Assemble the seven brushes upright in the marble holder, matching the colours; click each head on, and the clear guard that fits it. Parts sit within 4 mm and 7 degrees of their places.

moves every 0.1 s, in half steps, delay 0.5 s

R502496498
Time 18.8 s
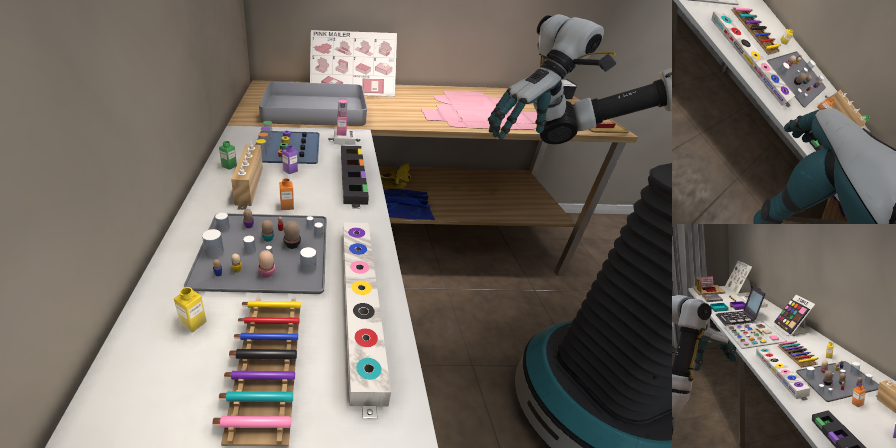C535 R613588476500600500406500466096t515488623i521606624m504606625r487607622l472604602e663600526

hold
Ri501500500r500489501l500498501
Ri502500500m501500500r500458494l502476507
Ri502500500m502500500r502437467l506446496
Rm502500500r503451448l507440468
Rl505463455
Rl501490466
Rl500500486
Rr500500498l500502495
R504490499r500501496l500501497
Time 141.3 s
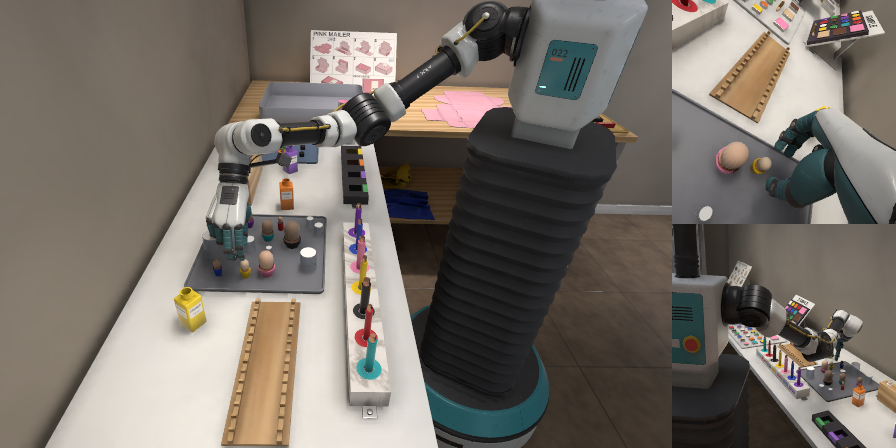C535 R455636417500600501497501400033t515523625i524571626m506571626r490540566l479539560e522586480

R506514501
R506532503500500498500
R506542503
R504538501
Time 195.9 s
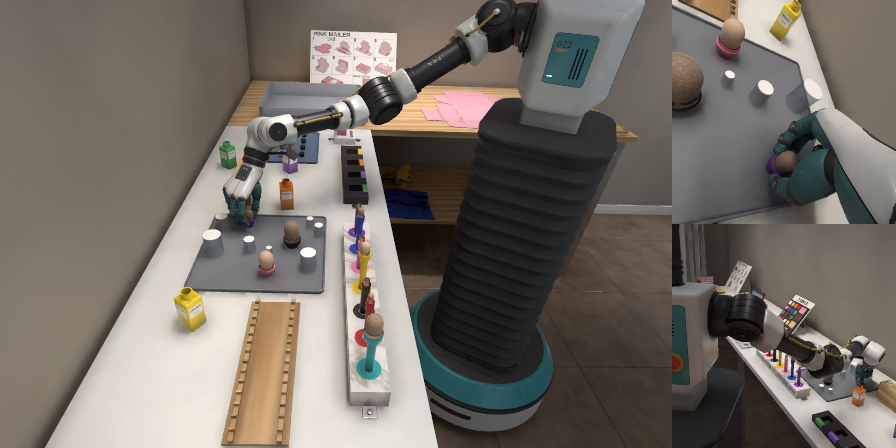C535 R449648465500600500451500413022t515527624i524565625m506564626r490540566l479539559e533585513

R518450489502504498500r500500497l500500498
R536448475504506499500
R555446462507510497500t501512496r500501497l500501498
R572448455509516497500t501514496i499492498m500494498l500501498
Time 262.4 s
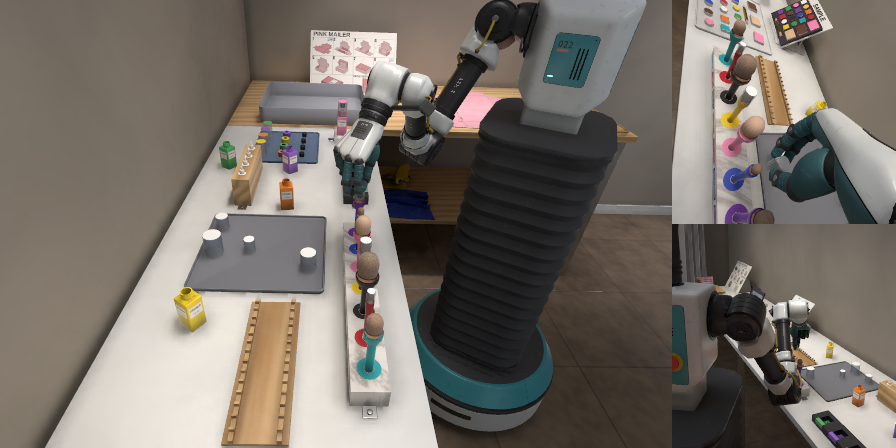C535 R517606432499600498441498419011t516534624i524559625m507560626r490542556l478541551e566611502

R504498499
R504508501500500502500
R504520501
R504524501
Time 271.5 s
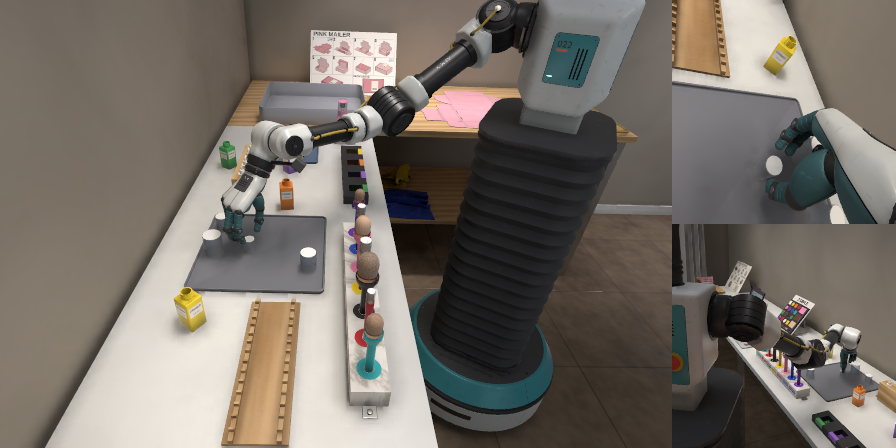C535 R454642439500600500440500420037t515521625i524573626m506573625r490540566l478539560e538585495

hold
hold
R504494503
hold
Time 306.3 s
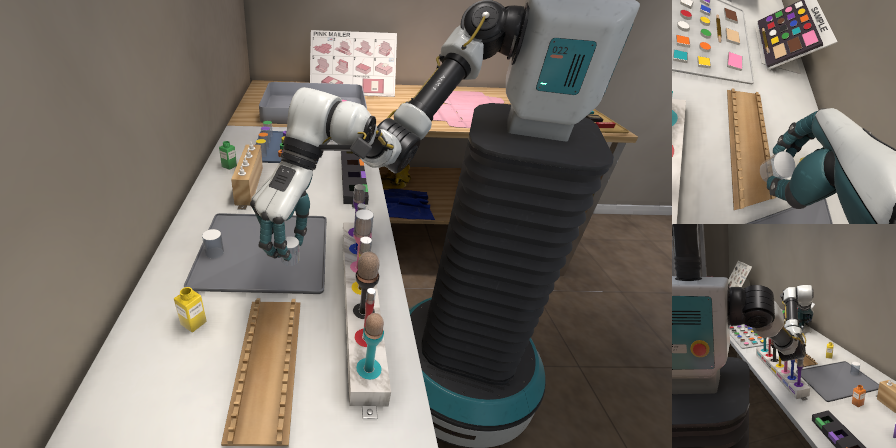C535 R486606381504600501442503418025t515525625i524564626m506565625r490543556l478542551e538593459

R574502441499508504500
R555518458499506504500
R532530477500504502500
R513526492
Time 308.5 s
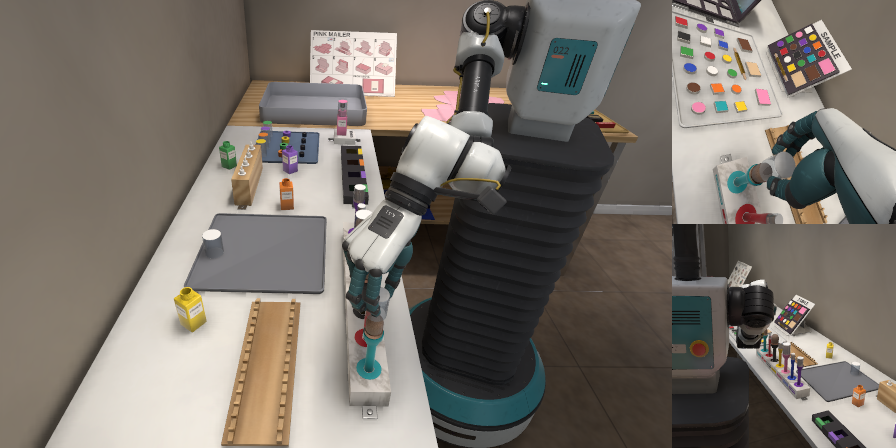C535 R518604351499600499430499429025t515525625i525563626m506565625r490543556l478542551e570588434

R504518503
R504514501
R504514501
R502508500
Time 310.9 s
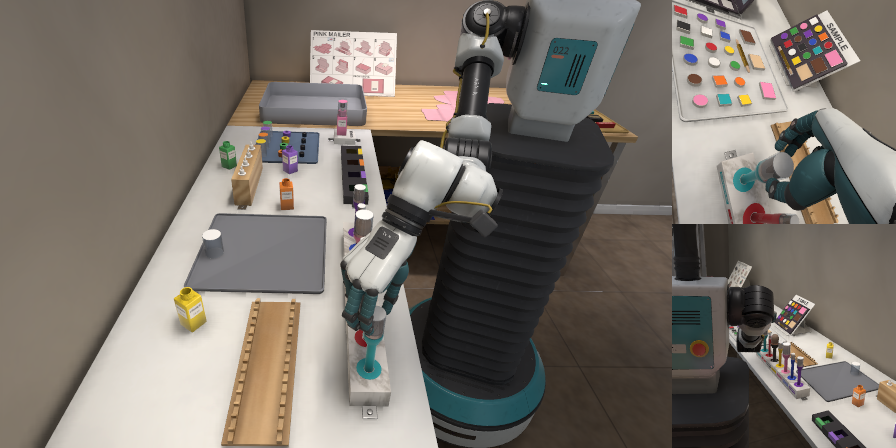C535 R518611352500600500429500429034t515522625i524571626m506571625r490540563l478539556e570590436

hold
hold
hold
Rt500511500i500489500m500489500
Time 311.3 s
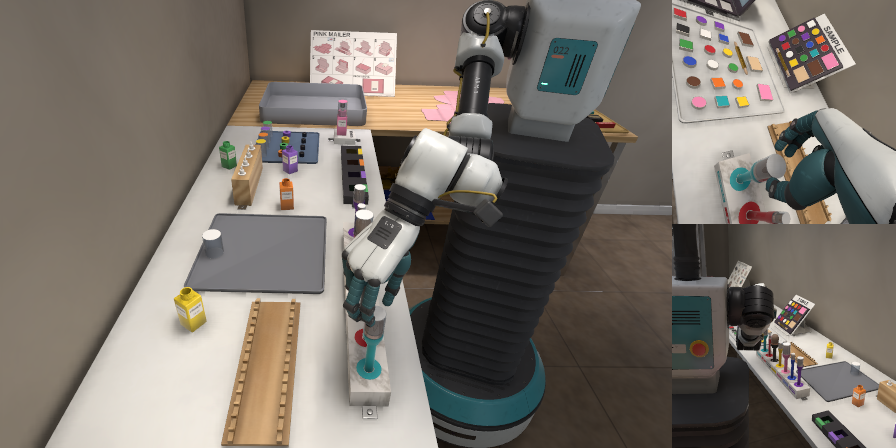C535 R518609352499600500429500429033t515522625i524571626m506571625r490540565l479539558e570589435

Rt500505499i500498499m500498499
Rt500503500i500496500m500497500
Rt500504500i500495500m500495500
Rt500503500i500496500m500496500
Rt500505500i500496500m500495500
Rt500506499i499496499m500497499
Rt501512496i499493498m500494497r500500497l500500498
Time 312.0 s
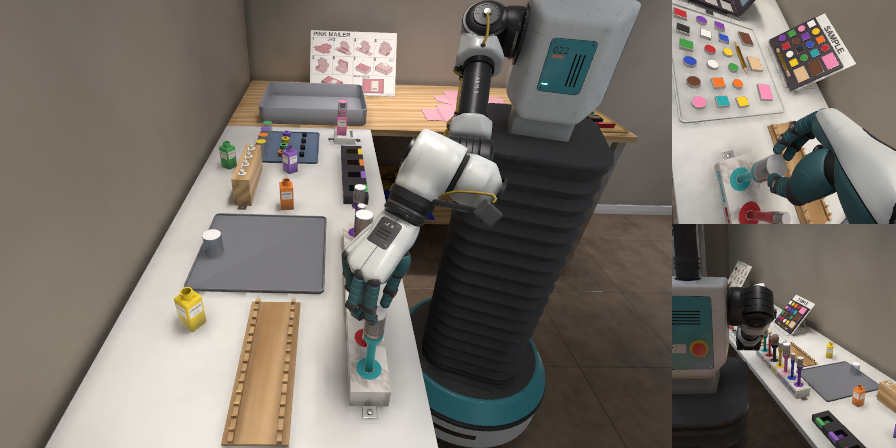C535 R518609352499600500429500429022t515529624i524566625m506566625r490540566l479539559e570589435

Rt502518494i498491497m499491496l501500497
Rt501514495i499495498m499493497r500500497
Rt502515495i499494498m499492497r500500497l501501498
Rr500500497l500500498
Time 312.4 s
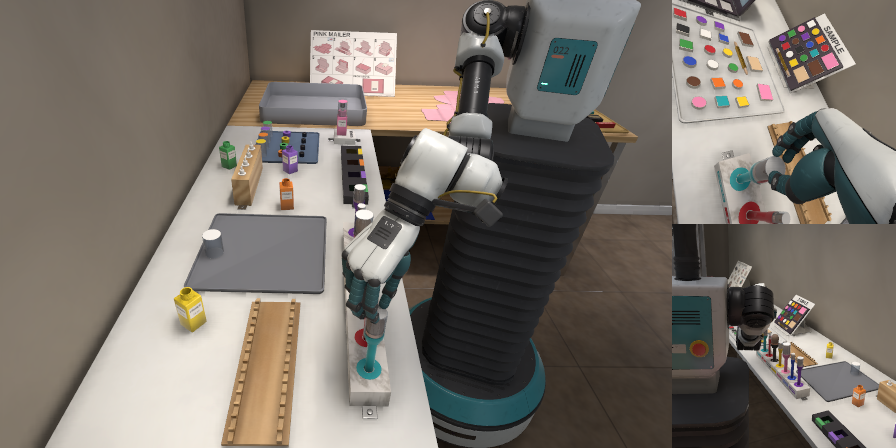C535 R518609352499600500429500429016t515531625i524562625m506563625r490540566l479539559e570589435

R504500503t502516495r500500497l500500498
R504508503500498500500i499493498r500500497l500500498
R504518503500498498500t502517494m500491496l500501498
R504526503500498498500r500501498l500501498
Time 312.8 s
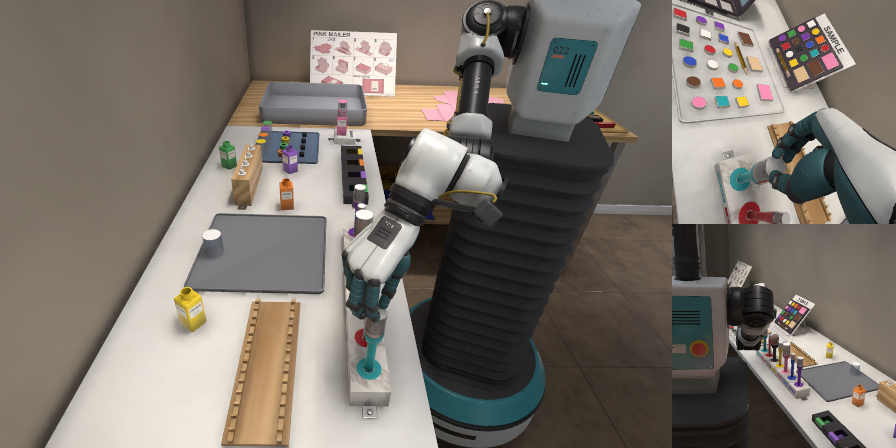C535 R518609352499600500429500429014t515532624i523559625m506563626r490540563l479539557e570589435

R505536505
R505544505
R505550505i498493497r499501499l500501499
R505554505
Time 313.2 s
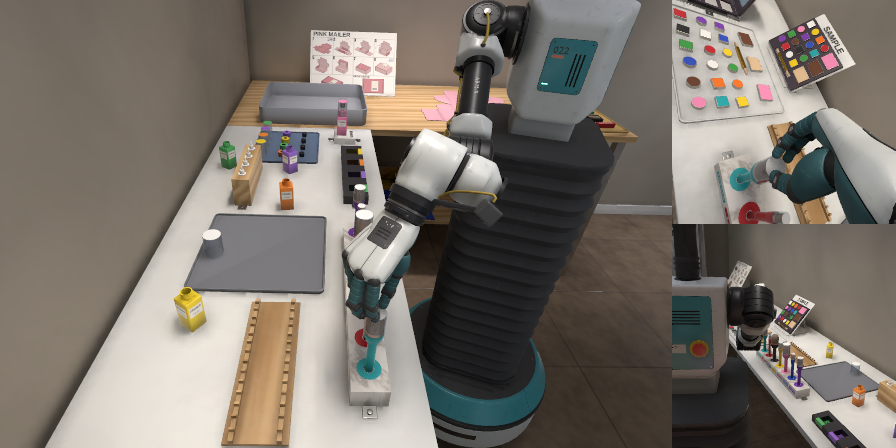C535 R518609352499600499430499429014t515532624i524559625m506563626r491540559l479540554e570589436

R505556505r499501499l500501499
R505556505r500501499
R505550505
R504536503
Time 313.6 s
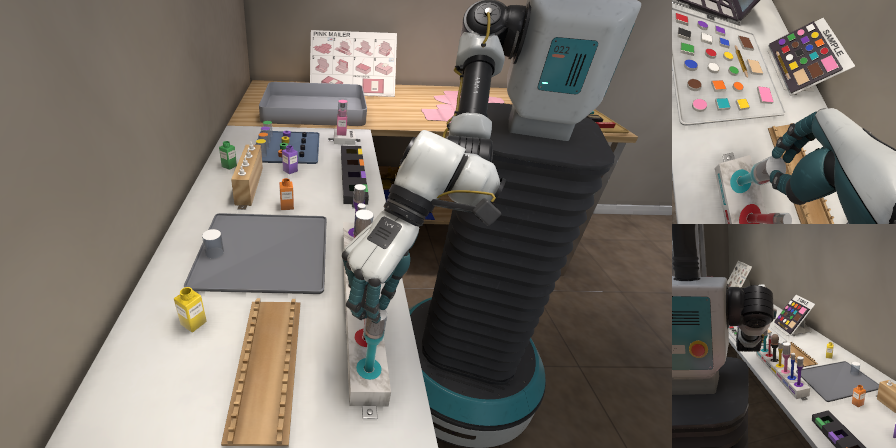C535 R518609352499600497430497428014t514532624i524559625m506563625r491541558l479541552e570590436

R504522503
R504510501
R504502501
R504494503
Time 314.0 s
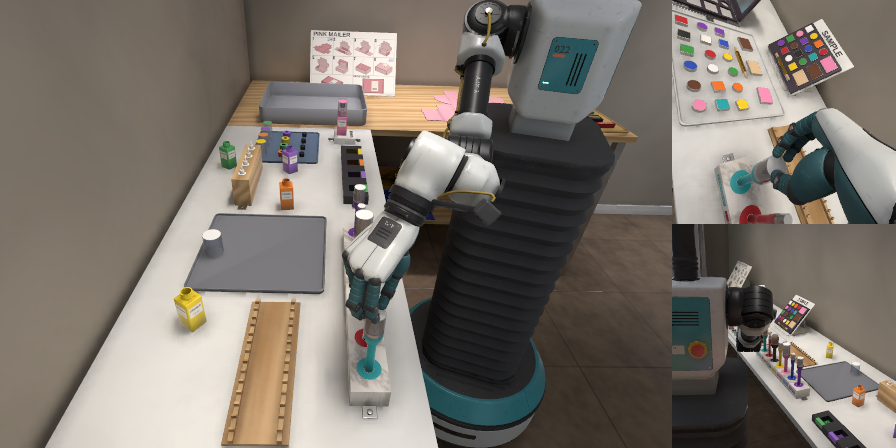C535 R518609352499600497430497429014t514533623i524560625m506564625r490542556l478542551e570590436

R506490503
R506488503r500501499
hold
hold
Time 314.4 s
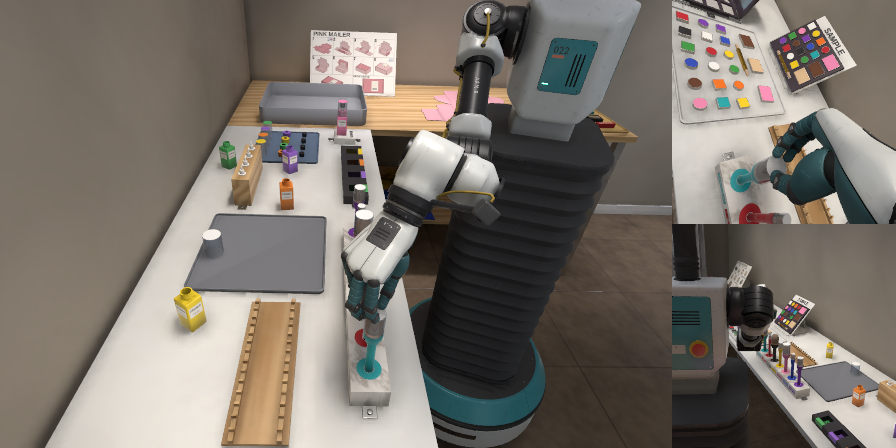C535 R518609352500600499430499428014t514532624i524560625m506563625r490542556l478542551e570590436

hold
hold
R502500502i499492498
Rt502510497i499498499m500496498r500499502l501499501
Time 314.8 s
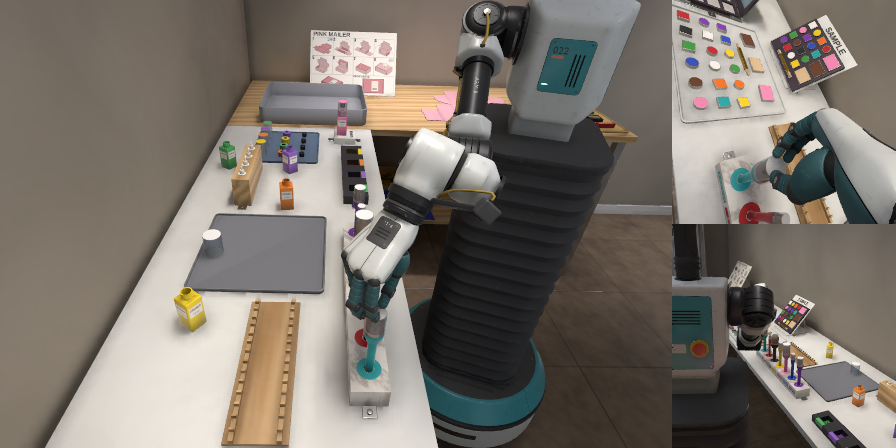C535 R518608352500600500430500428014t514532624i523560625m506563625r490543556l478542551e570589436

Rt501495500i500510501m501508500r500499503l501498505
R502492502t501483501i500517501m500516500r500498508l500499505
R497476506t500479501i500520500m500517500r500499505l500499506
R486462512t500486500i500512500l500499504
R460466532500498500500m500504500r500500502
R437480551500496498500
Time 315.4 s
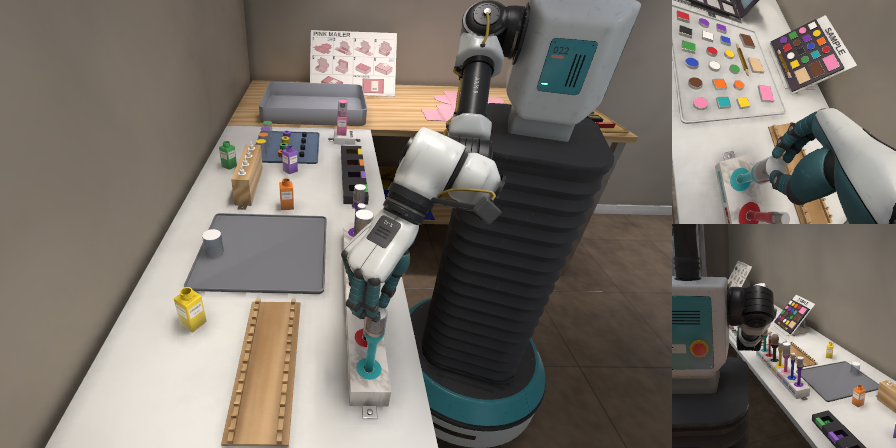C535 R518609352500600500430500428015t515532624i523560625m506563625r490542557l479541552e570589436

R421494564500496498500r500500502l501500501
R416504568500496498500r500500502
R416512570502496498500
R418516570502496498500
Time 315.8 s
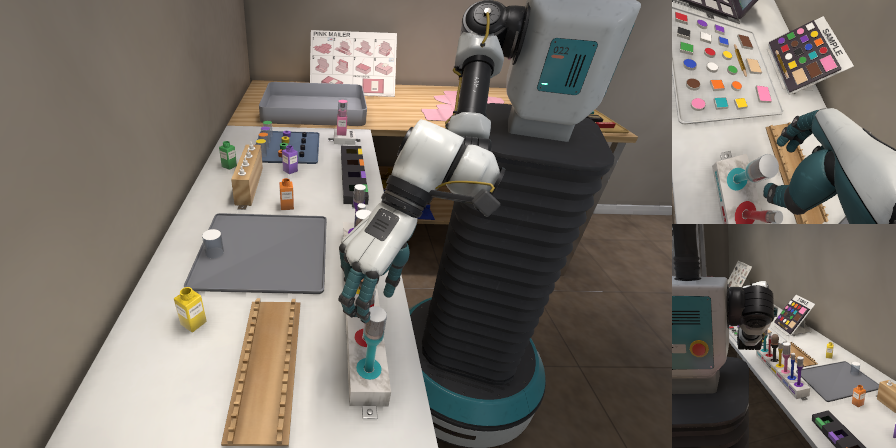C535 R516604353500600500431500428052t515514624i523580625m506581625r490541563l478539558e566589436

R420518570500496500500
R419520574500496500500
R421520574500496500500
R423518575500496500500
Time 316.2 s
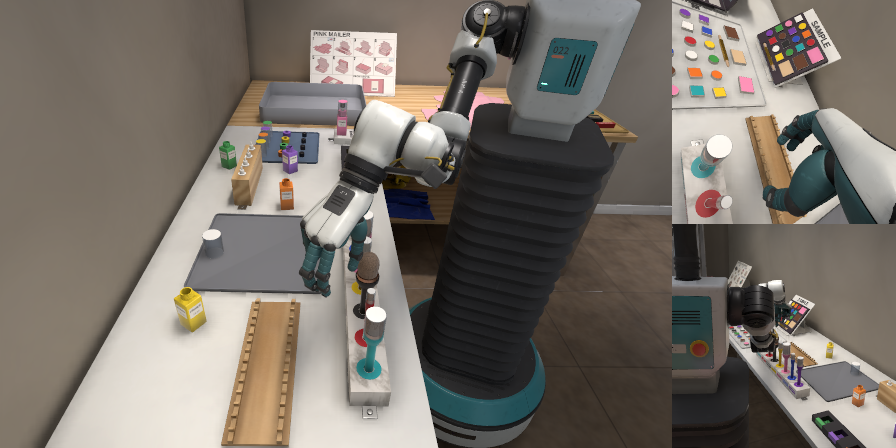C535 R499604366501600500433501426053t515513624i523581626m506581625r490541565l479539560e552592445

R425520575500496500500
R427520577
R426520579500496500500
R428520582
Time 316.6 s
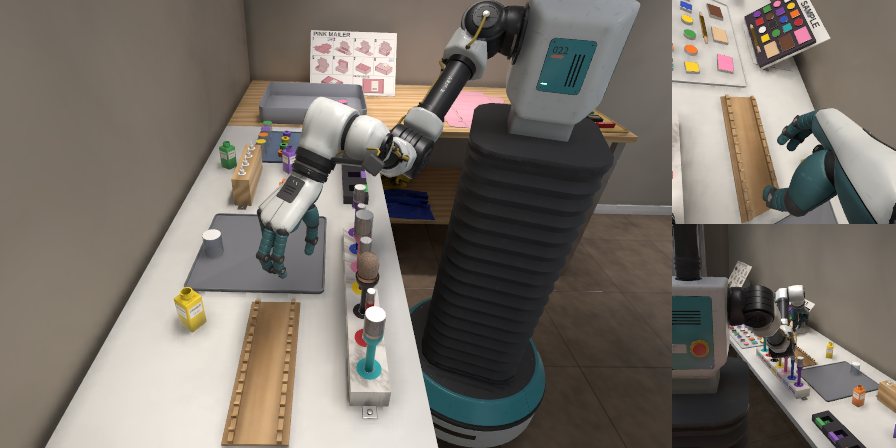C535 R482609381502600501435502424053t515513624i523581626m506581625r490541566l479539560e538593460

R430522582500498502500
R430522584500498502500
R434522585
R436524585500498502500
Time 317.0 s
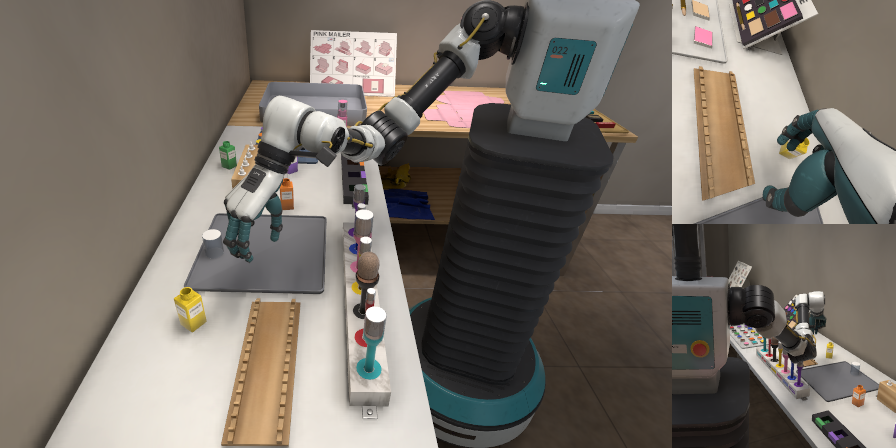C535 R466614396502600501437503422053t515513624i523581626m506581625r490541566l479539560e526591475

R440528586500498502500
R442532586498498502500
R452538573
R467542555498500502500
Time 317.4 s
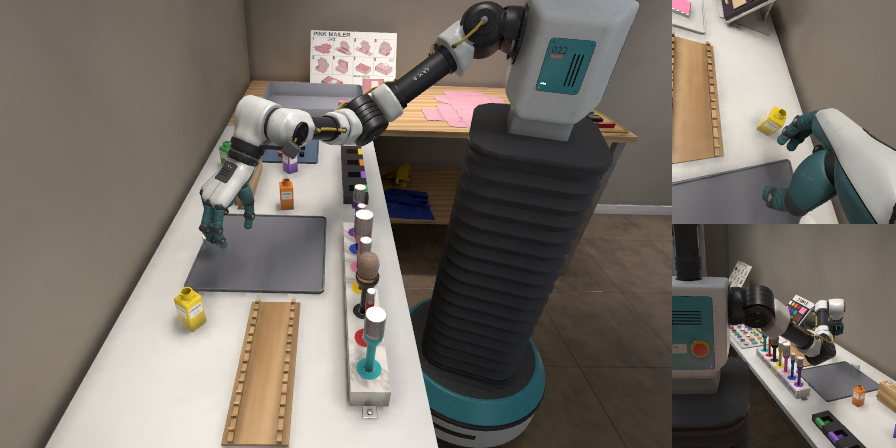C535 R452618411502600501439502421053t515513624i523581626m506581625r490541566l479539560e520587486

R482540536
R493532517500500502500
R501518506
hold
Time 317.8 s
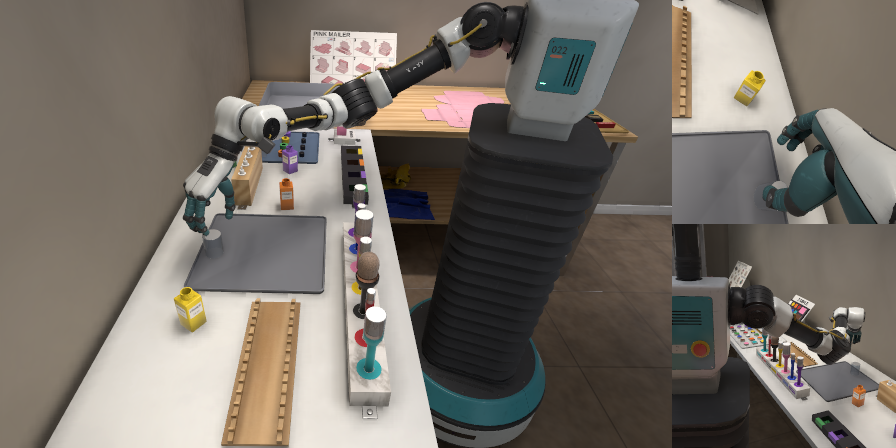C535 R437626430501600501440501420053t515513624i523581626m506581625r490541566l479539560e514580499

hold
R504496501
hold
R504506501
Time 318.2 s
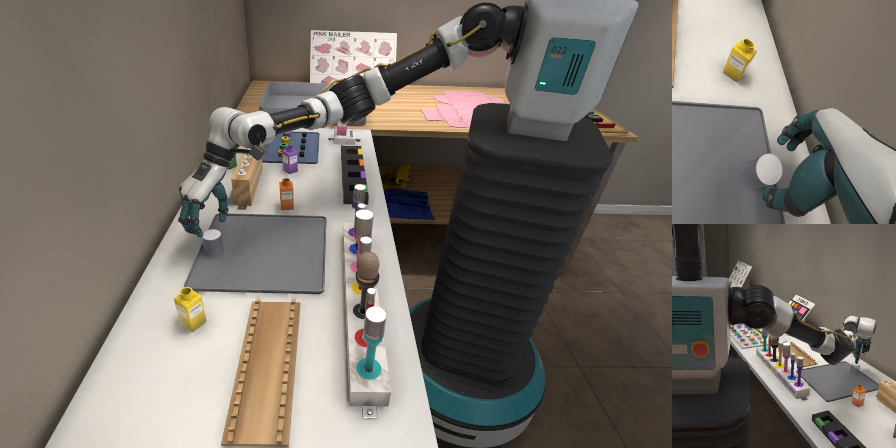C535 R433634436501600500440500420053t515513624i523581626m506581625r490541566l479539560e515581499

R506522501
R506536501502500502500
R506540501
R504534501
R504526501
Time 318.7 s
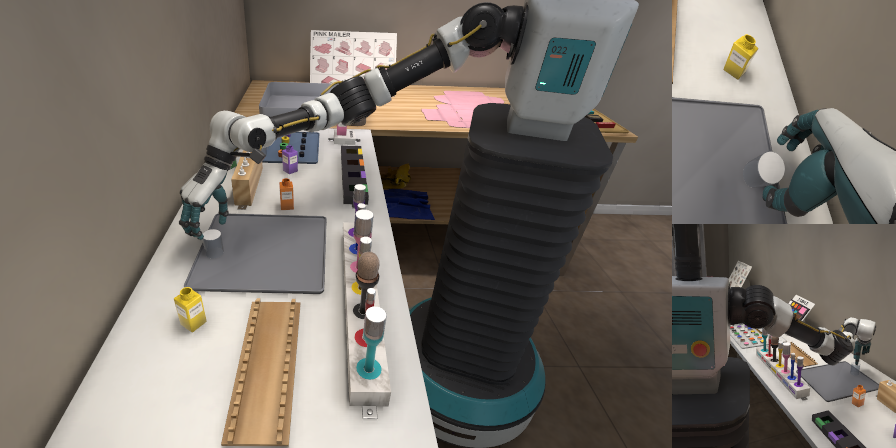C535 R433635436500600500440500420053t515513624i523581626m506581625r490541566l479539560e515581499

R504514501
R506504501
hold
R504496503
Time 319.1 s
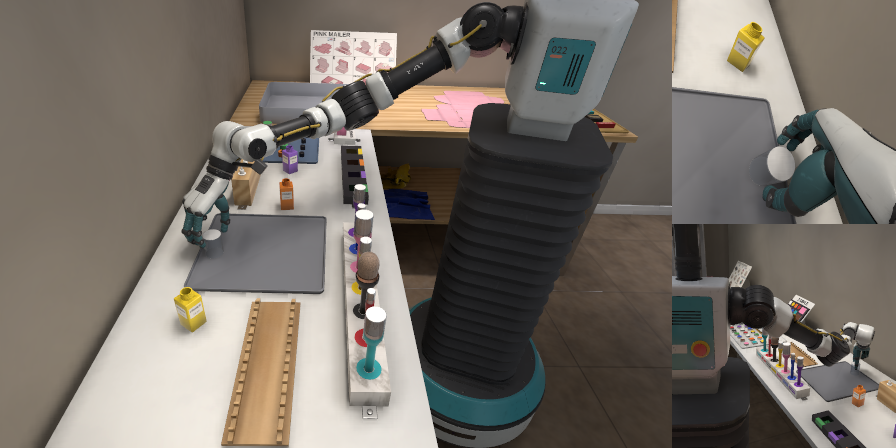C535 R433643436500600500440500420053t515513624i523581626m506581625r490541566l479539560e517584495

hold
hold
hold
hold
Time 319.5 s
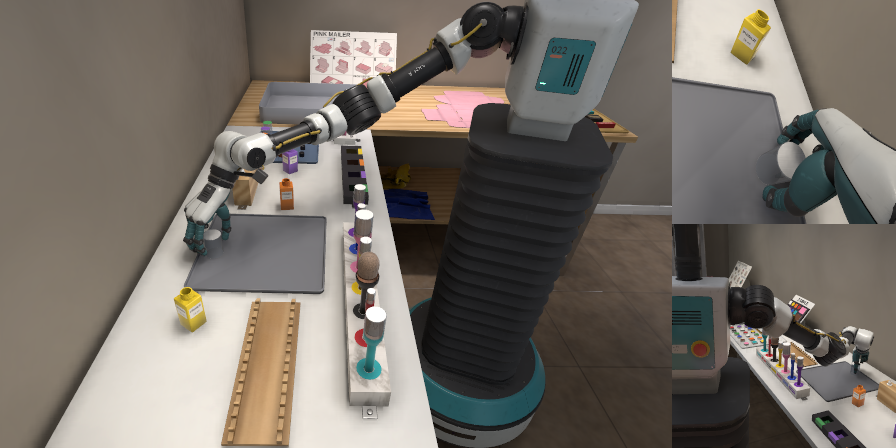C535 R433646436500600500440500420053t515513624i523581626m506581625r490541566l479539560e517585494

hold
R506494501
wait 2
R504494503
hold
Rt500505501i500495500m500495500
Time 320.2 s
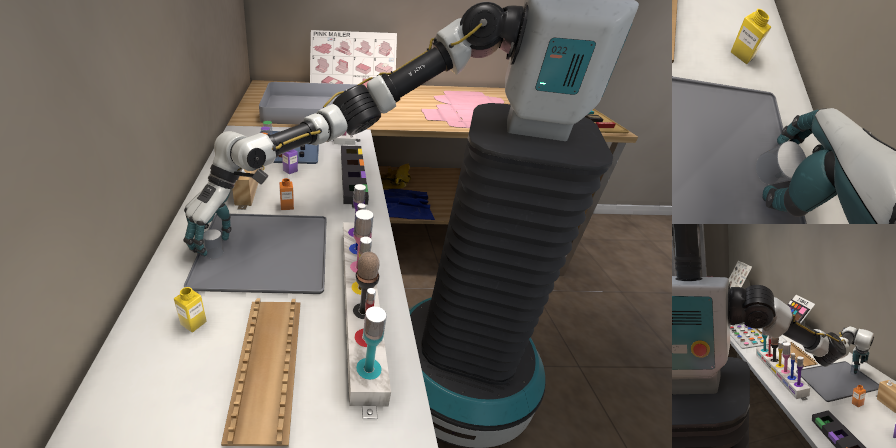C535 R433646436499600500440500420053t515513624i523581626m506581625r490541566l479539560e517585494

hold
Rt500505500i500495500m500495500
Rt500505500i500494500m500495500
Ri500494500m500495500
Rt500504500i500494500m500495500
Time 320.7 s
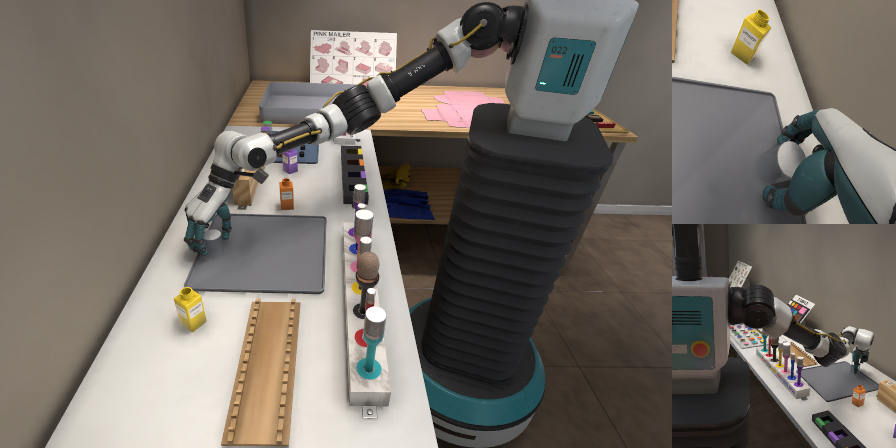C535 R433646436499600500440500420051t515514624i523580626m506580625r490541566l479539560e517585494

Rt500501500i500498500m500499500
Rt500508498i500497499m500498499r500500499l500500499
Rt501514497i499494498m500496498r500500497l500500497
Rt501516497i499493498m500494498
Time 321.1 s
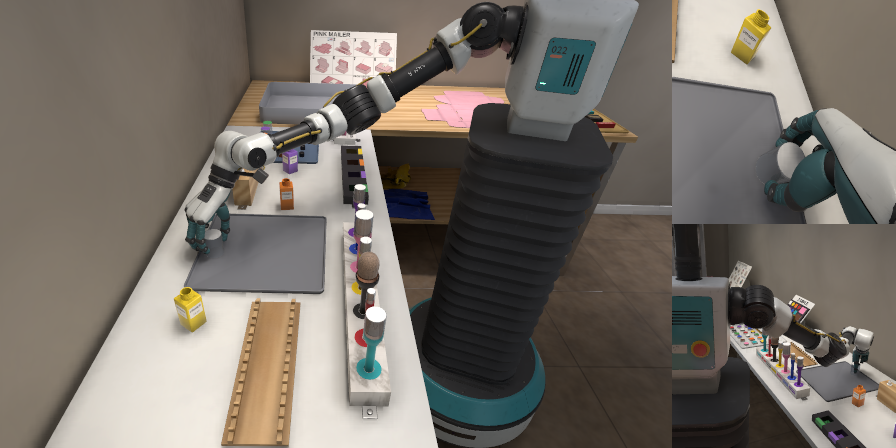C535 R433646436499600500440500420039t515519625i524573626m506573625r490541566l479539560e517585494

R504492501t501514497i499492498r500500497l501500497
R504480501t501514497i499491498m500493498r500500497
R506464499l501500498
R516448488r500500497l500500498
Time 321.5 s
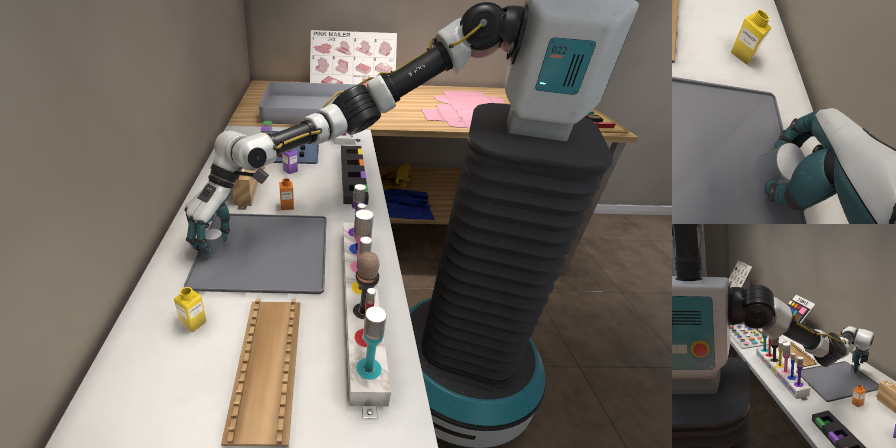C535 R433646436499600500440500420037t515521624i524572626m506573625r490541565l479539558e517585494

R531440473502498498500
R548434453504496499500r499501497l500500498
R564436439504494499500
R576440433504494499500
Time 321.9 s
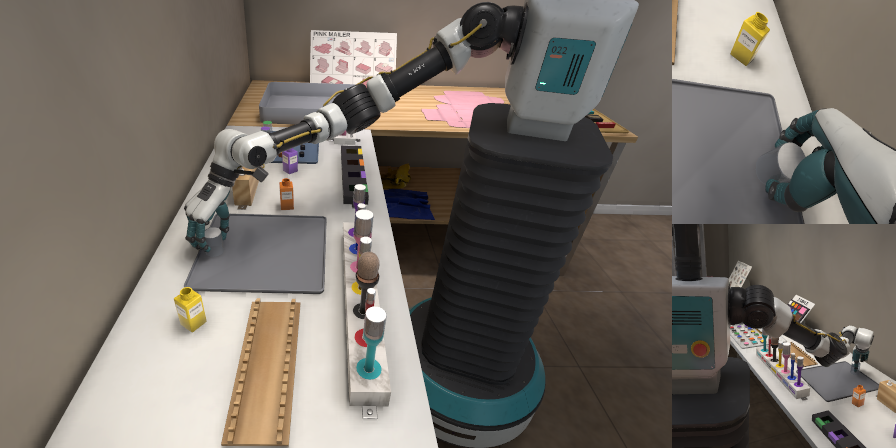C535 R434643436499600500440500420036t515521624i524571625m506572625r491540561l479539555e517584496

R580444432504494499500t502515497r500501498l500501499
R581446434504496499500
R585446435502496498500
R587448439500496500500r500502499l500501499
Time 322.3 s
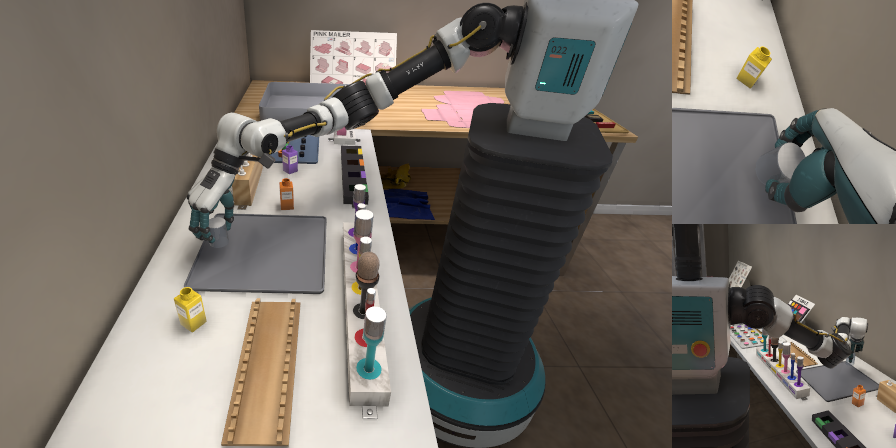C535 R442631427500600503442502419036t515521624i524571625m506572625r490541558l479540553e517584499

R588450441500496500500
R590452446500496500500
R594450446500496500500
R595450448500496500500
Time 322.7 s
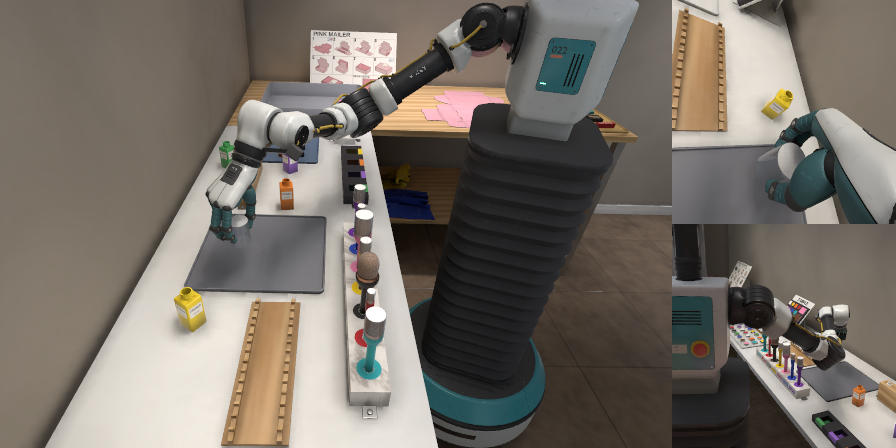C535 R459621414500600505444505417036t515521624i524571625m506572625r490542556l478540552e520589493

R597450449498496500500
R597454453496496501500
R598454455
R600454457496498499500
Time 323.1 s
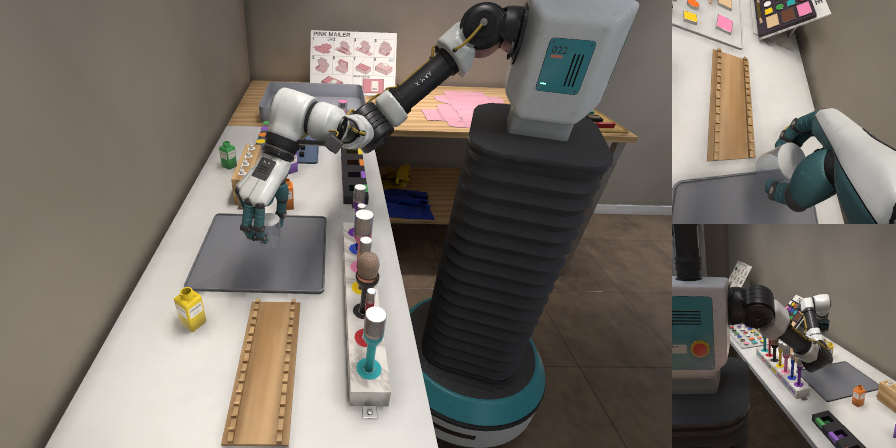C535 R477611402500600505447504416036t515521624i524571625m506572625r490543556l478541551e527595483

R600460459496496499500
R593474466496496499500
R579488472496498499500
R555508483
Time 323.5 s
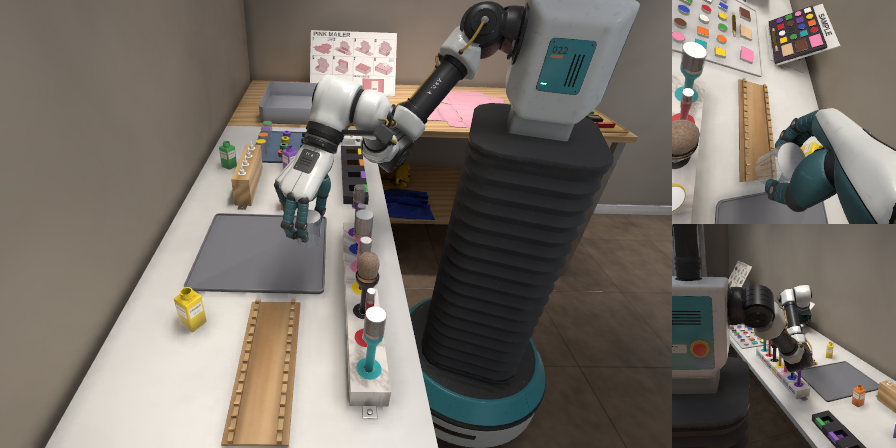C535 R496602392499600503449502414036t516521624i524571625m506572625r490543556l478541551e539600469

R530520491
R511518498
hold
R502498500498498500500
